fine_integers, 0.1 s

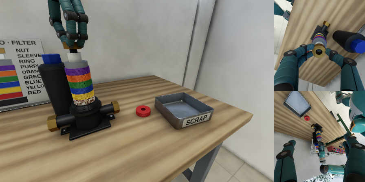R 360 -263 420, 16 55 -82, -90 43 11, 126, tips 0 -75 146, 12 74 147, -12 74 147. L 505 79 261, -1 1 -100, 73 68 0, 28, tips 0 24 145, 12 -21 146, -12 -23 146. Base. Head -12 24. Camera 199 -19 251, 89 -20 -41, -21 -98 0
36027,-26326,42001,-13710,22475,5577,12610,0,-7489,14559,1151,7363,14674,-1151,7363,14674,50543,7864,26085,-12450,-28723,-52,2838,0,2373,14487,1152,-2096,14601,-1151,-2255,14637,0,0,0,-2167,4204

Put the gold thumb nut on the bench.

36001,-26404,41992,-13706,22469,5579,12610,0,-7487,14559,1152,7361,14675,-1151,7361,14675,50486,7566,26185,-5684,-30867,-38,1350,0,-723,13006,1152,348,13608,-1151,362,13554,2,3,0,-2172,4200
